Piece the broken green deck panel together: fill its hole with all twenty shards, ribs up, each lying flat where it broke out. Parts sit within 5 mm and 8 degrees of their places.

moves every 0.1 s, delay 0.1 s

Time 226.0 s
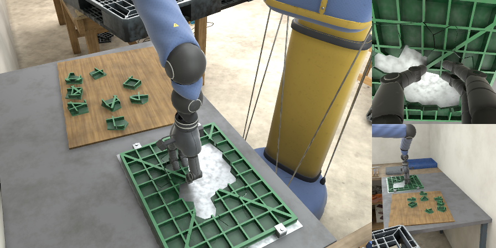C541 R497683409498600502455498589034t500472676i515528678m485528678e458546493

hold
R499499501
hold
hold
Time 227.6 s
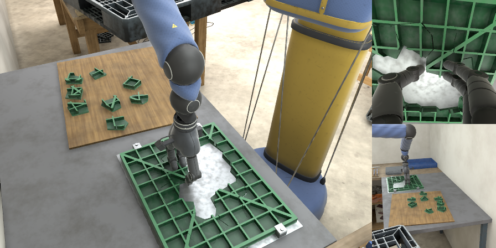C541 R497683409498600502455498589043t500467677i515532678m485533678e458546494

R501491500m500499500
R502488500
R502487500t500499500
R501488500
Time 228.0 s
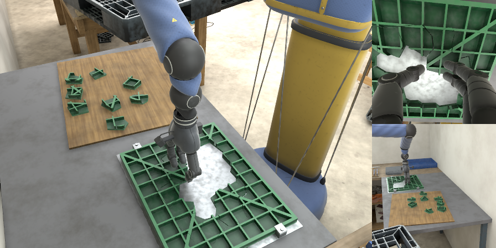C541 R497679409498600501455498589043t500467677i515532678m485533678e458544494

R501491500
R501494500
R501496500
hold
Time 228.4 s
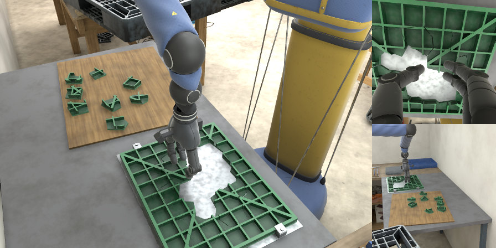C541 R496676409498600501455498589044t500466677i515532678m485533678e457542495

R502498500
hold
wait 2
R500492503499502500500
R498485507499505500500
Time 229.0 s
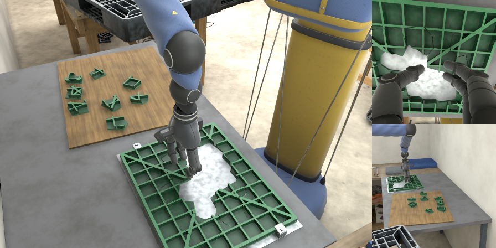C541 R497675409498600501455498589044t500466677i515532678m485532678e457542495

R492484516500508500500
R488487526501511500500
R484491536500516500500
R480494543500521500500e478501542
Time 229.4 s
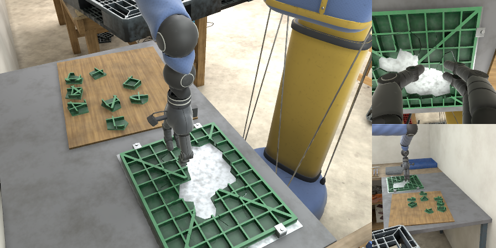C541 R492669418498600501469498595044t500466677i515532678m485532678e452539503

R478497547500525499500e478503547
R478498547500527499500e480503548
R478499546500529500500
R478499547501531500500
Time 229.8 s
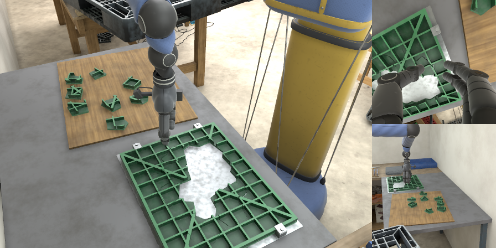C541 R482669439499600501508499600044t500466677i515532678m485532678e442539524

R478499548501532499500
R478499547500531499500
R477499547500531500500
R477499547500532500500e493502555
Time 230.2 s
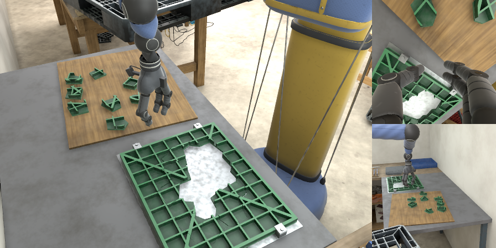C541 R471669460500600501555499584044t500466677i515532678m485532678e436542548

R478499547500531500500e496501553
R478499548500530500500e498500556
R478498546500527500500
R479499544500524500500
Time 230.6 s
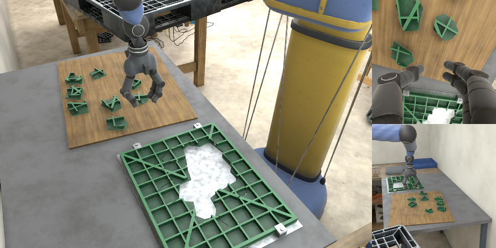C541 R461669482500600500587500550044t500466677i515532678m485532678e433542573

R482500539501519500500
R485501534501515500500
R488503527500511501500
R490505521500508501500
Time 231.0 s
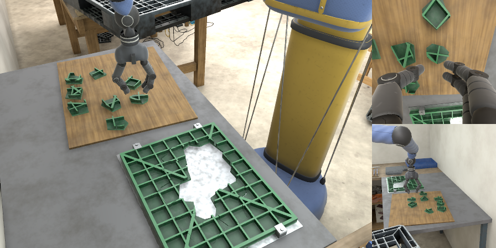C541 R453670499500600500597500524044t500466677i515532678m485532678e435543594

R494507514501505500500
R498509507501503500500e501503504
R500507502e500502501
R501503500e500502501
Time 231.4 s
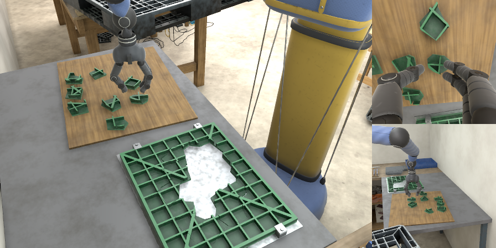C541 R450674504500600501599500516044t500466677i515532678m485532678e436544600

R502501500e500501501
R502500500
hold
hold
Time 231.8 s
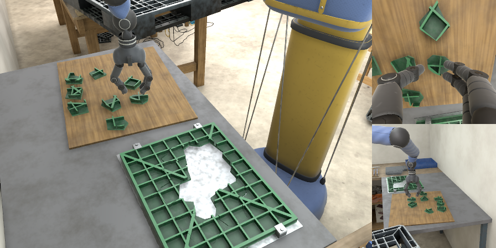C541 R450675504500600501599500517044t500466677i515532678m485532678e436544600

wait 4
R502498499
hold
hold
hold
R502503501
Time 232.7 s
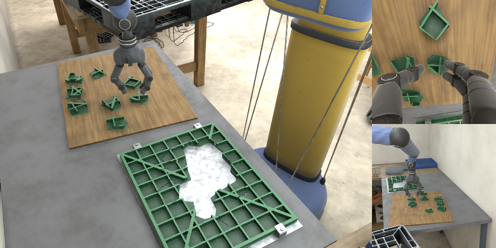C541 R450675503500600501599500517044t500466677i515532678m485532678e436544599

R502507501499500500500
R502510500
R501510500
R501509500
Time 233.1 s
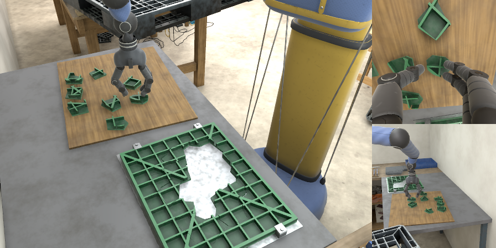C541 R450678504500600500599500517044t500466677i515532678m485532678e436546599

R501507500
R502503500
R502501501
hold
